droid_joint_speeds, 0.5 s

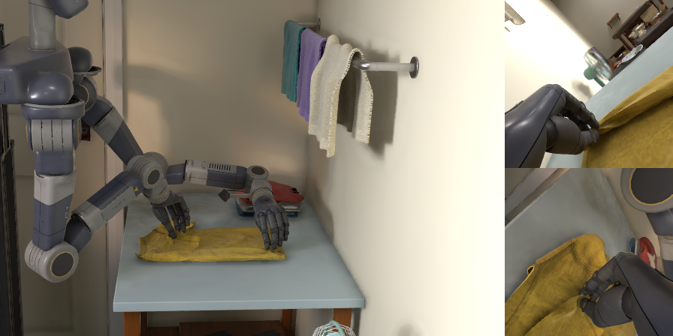R joints -94 4 53 115 7 -78 -50, 341 59 32, 36 -8 -93, 12 99 -3, 0, tips 14 41 123, 21 53 126, 4 53 125, -13 52 122, -28 54 110. L joints 3 45 -14 40 82 -76 -99, 589 -20 30, 14 -55 -82, 0 83 -56, 0, tips 14 -41 125, 22 -54 126, 3 -54 126, -13 -51 122, -29 -54 110. Torso joints 520. Base. Camera 312 -1672 740, 13 95 -29, 99 -12 5

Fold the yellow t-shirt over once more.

[0.19, 0.08, -0.22, -0.04, -0.06, -0.02, 0.01, 0.68, -0.002, -0.033, 0.006, 0.000, 0.028, 0.001, -0.001, 0.024, 0.002, 0.001, 0.020, -0.002, 0.001, 0.017, -0.002, 0.05, 0.00, 0.00, 0.06, -0.01, -0.06, 0.04, 0.68, 0.000, 0.027, 0.000, -0.001, -0.020, -0.002, 0.001, -0.015, -0.002, 0.000, -0.022, 0.000, 0.002, -0.020, -0.002, 0.000, 0.000, 0.000, 0.000]
